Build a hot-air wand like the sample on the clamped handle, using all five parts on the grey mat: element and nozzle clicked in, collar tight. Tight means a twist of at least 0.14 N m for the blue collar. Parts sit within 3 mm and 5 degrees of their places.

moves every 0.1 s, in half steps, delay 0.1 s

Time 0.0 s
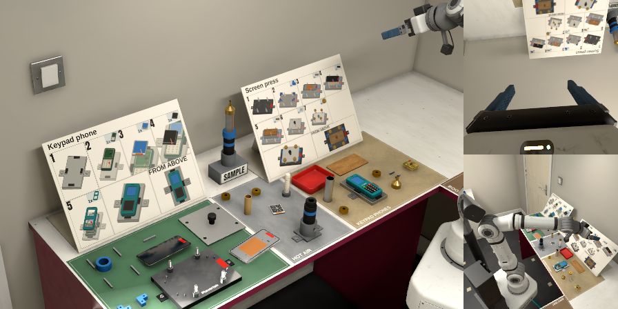C533 R621690715450553569420503440110e670661584

hold
B500500506
B502500521
R498500499 B503500542
B505500562
R498500499 B505500574
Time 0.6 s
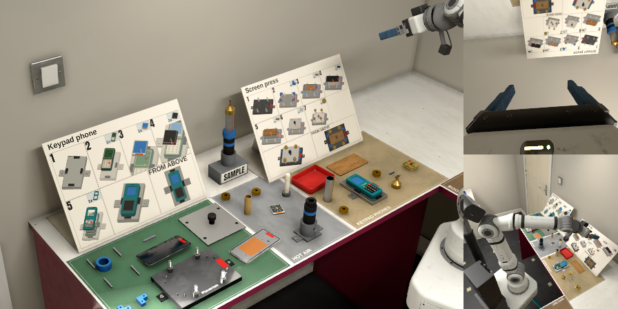C533 R615690712447553566423503437110e670661583

R498500499 B505500575
B503499564
B502500547
hold
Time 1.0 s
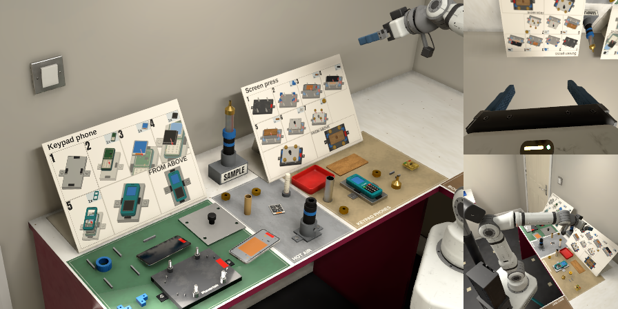C533 R599690704439553559432503427110e670661583

R502500501 B500500519
R504500501 B500500515
B500500514
R500500500 B501499513
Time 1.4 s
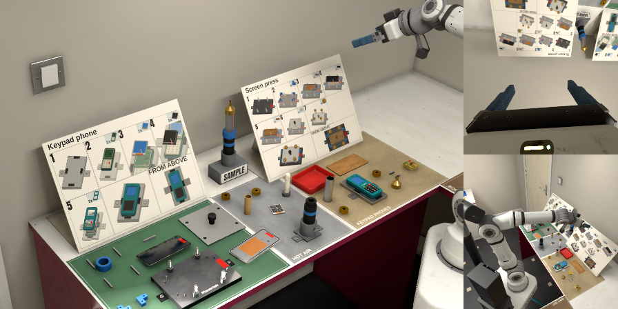C533 R596690701437553557434503425110e670661583

B501499514
B501499516
B500499518
B501499520
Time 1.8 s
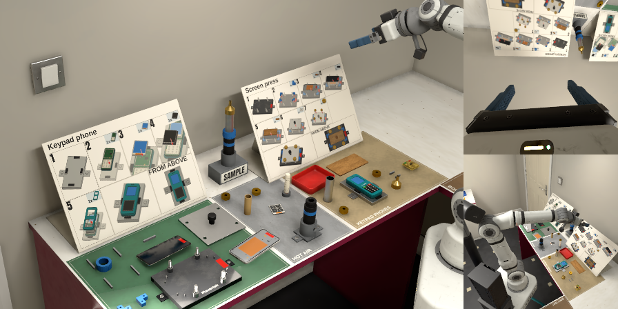C533 R593690699436553555436503423110e670661583

B501499521
B501499523
B501499525
B501499526
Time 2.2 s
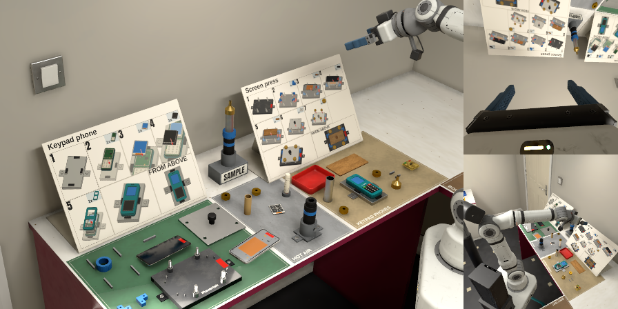C533 R589690696434553553439503421110e671661583

B502499527
R500500500 B502499528
B502499529
B501499530
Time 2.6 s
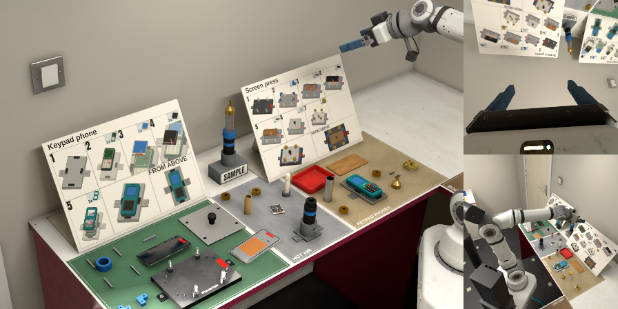C533 R583690692432553550442503418110e671661583

B501499530
B502499531
B502499531
B501499531
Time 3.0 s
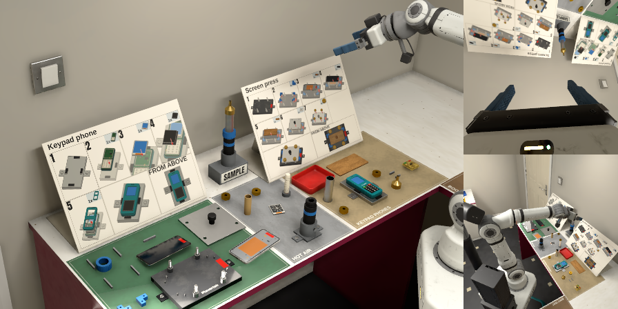C533 R579690688429553547446503416110e671661583

B501499530
B502499529
B502499530
B501499529
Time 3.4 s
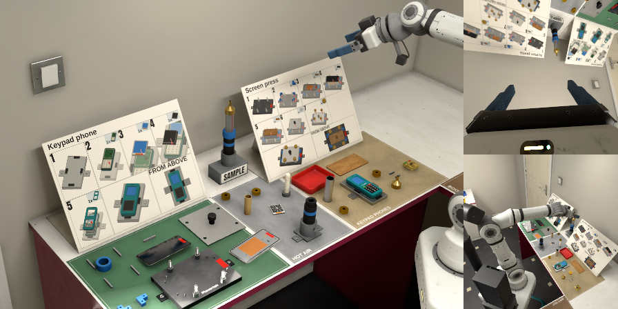C533 R574690683427553543450503413110e671661582

B501499527
B501499525
B502499523
B501499521
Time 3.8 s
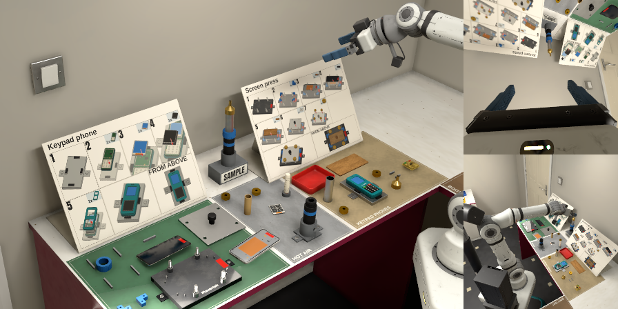C533 R570690678425553540455503411110e671661582

B501499520
B501499518
B501499516
B501499514
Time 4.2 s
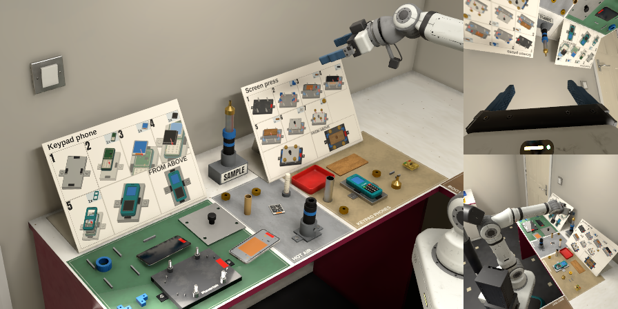C533 R566690675424553537458503409110e672661582

B501499512
hold
hold
R502500501
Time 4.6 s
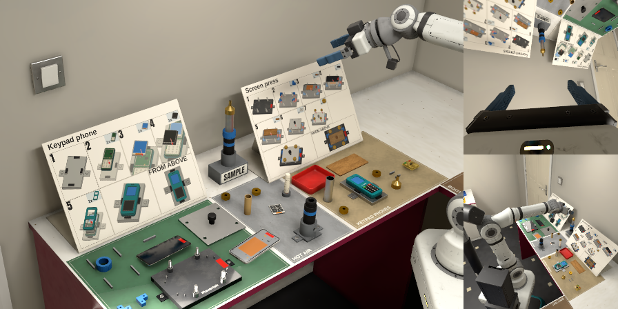C533 R565690673423553536459503409110e671661582

hold
hold
hold
hold
B500500500
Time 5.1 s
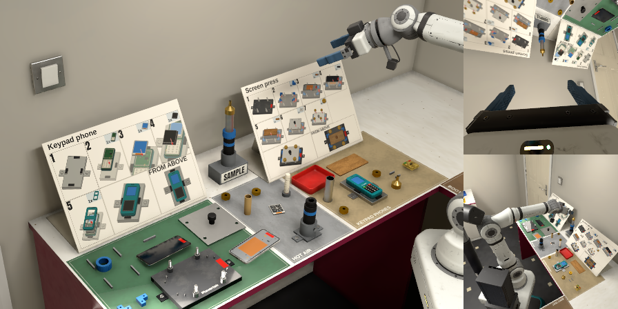C533 R565690673423553536459503409110e672661582

hold
hold
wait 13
R497504501503498499500
R495512502506494494500
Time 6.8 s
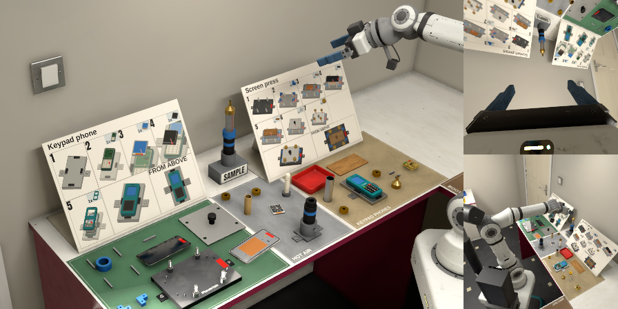C533 R565690673423553536460503408110e671661582

R492524506513490488500
R488534509519484481500
R486544510525478477500
R483554513529472472500
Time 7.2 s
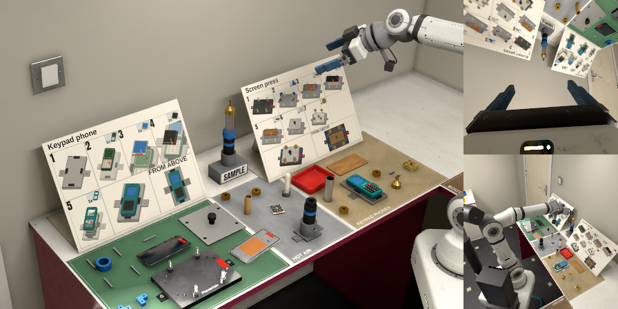C533 R563697674426558535471519406110e669661586

R481564512533466467500
R477572511537458462500
R477580511542452460500
R477588511542446458500
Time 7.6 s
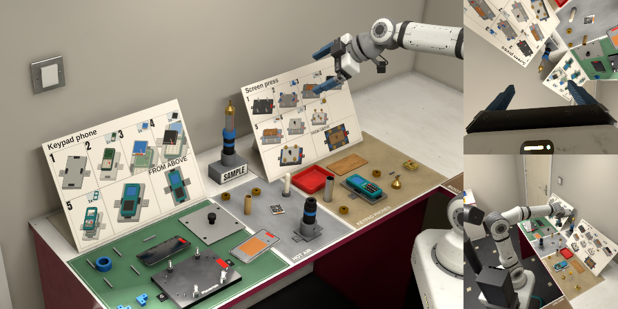C533 R558711677433567531505546412110e663660593

R476592507543442456500
R478596503545436457500
R480600502546430455500
R481602500544426454500
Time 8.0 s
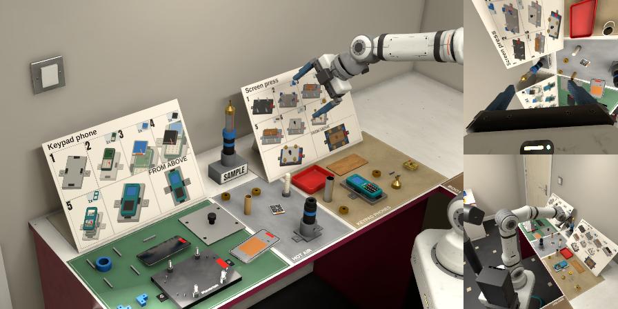C533 R554731678443578527556561443110e653660602

R482602496541424455500
R486600493538422458500
R491596490535422460500
R491592490533424461500
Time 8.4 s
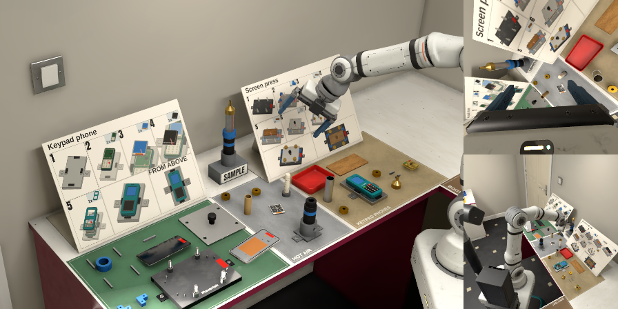C533 R551749677453586523587549492110e645661608

R491588488530424464500
R494580487527428467500
R498574487521432471500
R500566487518438474500
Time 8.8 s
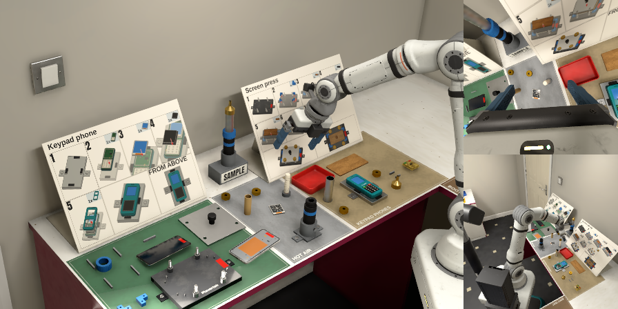C533 R549768674466592519583520552110e633664616

R500558487514446477500
R500548487513454481500
R501538490510464484500
R502526494506472489500
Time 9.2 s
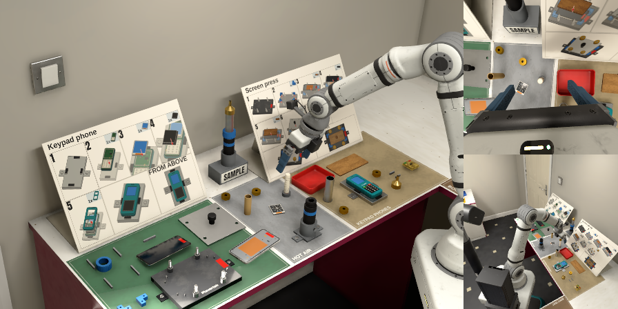C533 R549779672473595518563503578110e626667620

R501516496505482493500
R501508498
hold
hold
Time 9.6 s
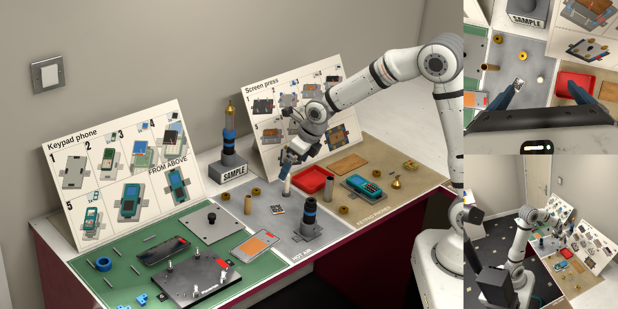C533 R549781671474595518556500583110e625668620

R500500500500500500460
R498508499500500500460
R496520501500500500460
R492540504500500500460
R490554505500500500460
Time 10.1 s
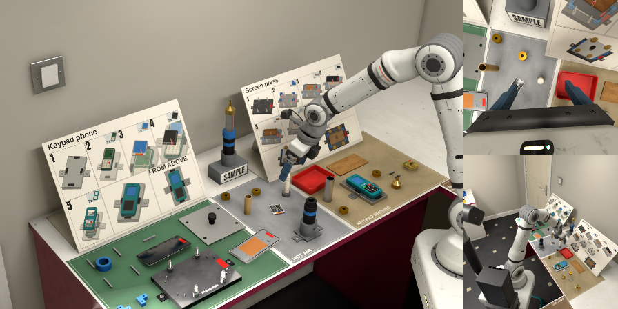C533 R548785672474595518556500583089e622669622

R490554505500500500460
R490546505500500500460
R492534506500500500465
R492526506
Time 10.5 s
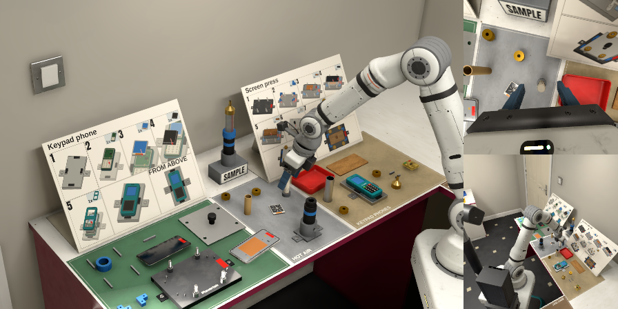C533 R546795673475595518556500583057e616673626

R497514503
hold
hold
R500500500499500502464
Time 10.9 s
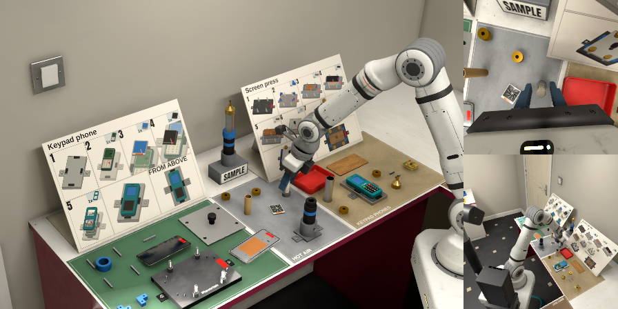C533 R546797673475595518556500583036e615674627

hold
R500500500500500500500
hold
hold
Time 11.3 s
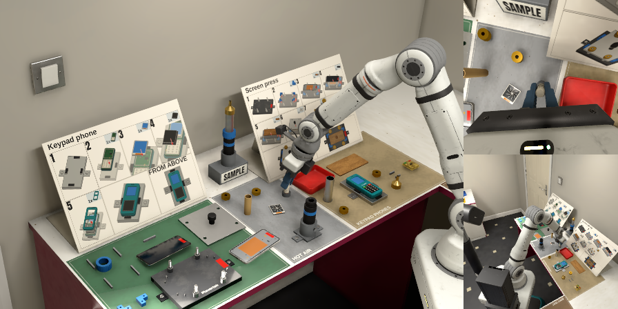C533 R546797673474595518556500583015e615674627

hold
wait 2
R501484498
R499464497
R501434490500494500500
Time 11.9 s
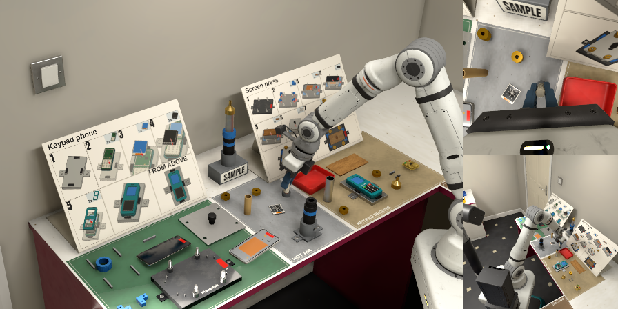C533 R546795673474595518556500583014e616673626

R504414476500488500500
R514410450500484500500
R521420423500484500500
R525430405500484500500
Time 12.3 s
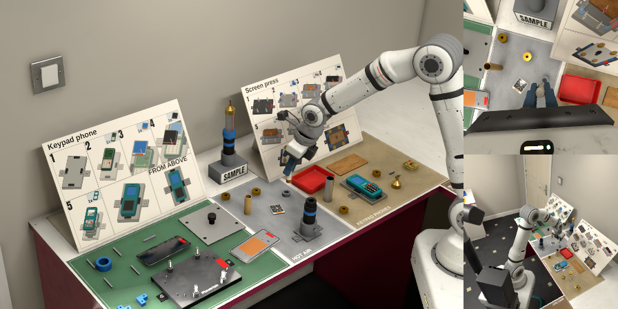C533 R547781668473595516551500586014e625668619

R526436401498484499500
R527440399498482499500
R528444397498482499500
R526456397498484499500
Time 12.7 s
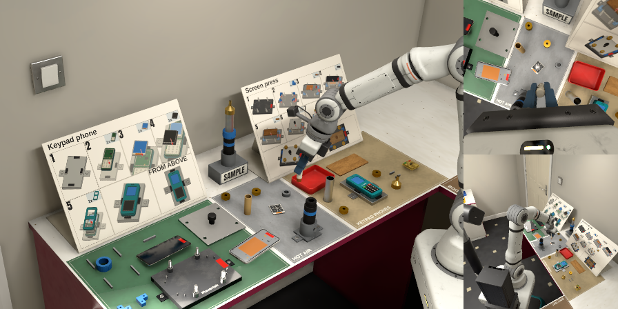C533 R552767649471595513540500592014e640661607

R526472403498486499500
R518496430498488499500
R510514459500492500500
R502520484
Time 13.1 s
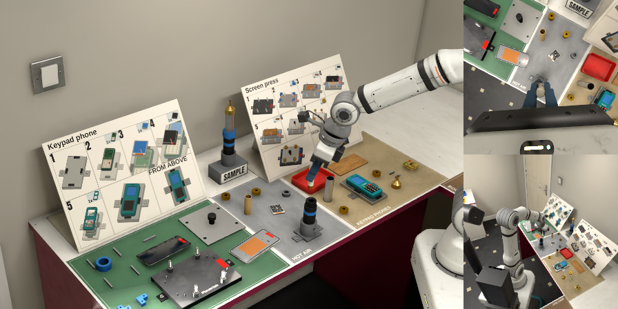C533 R558762629470595510530500595014e652660600

R500514494500498500500
hold
hold
hold
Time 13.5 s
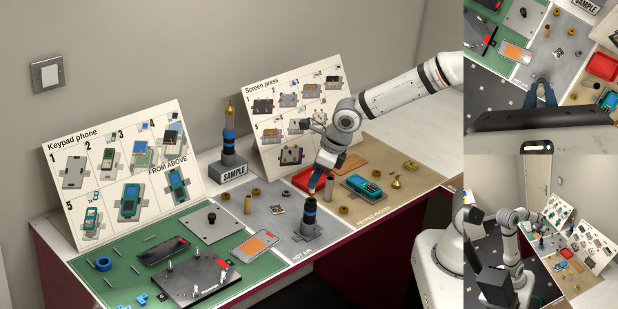C533 R558764628470595509529500596014e651660600

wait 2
R500510500
R500518500
R502526501
R502526501498498499500
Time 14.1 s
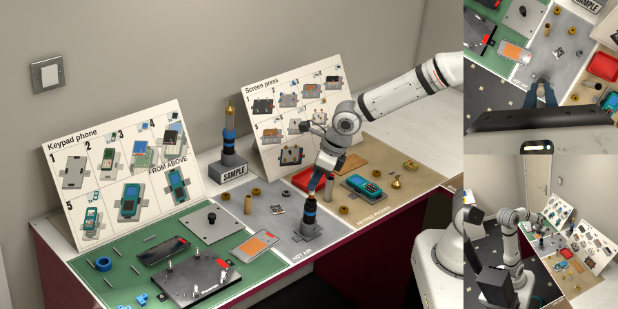C533 R558767628470595509529500596014e649660600

R502526501
R500524500
R500522500
R500520500
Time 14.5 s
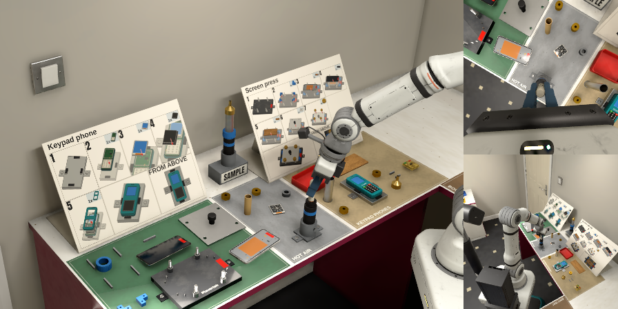C533 R558771628470595509528500596014e647660601

R500520500
hold
hold
R500508500
R500498500500500500500
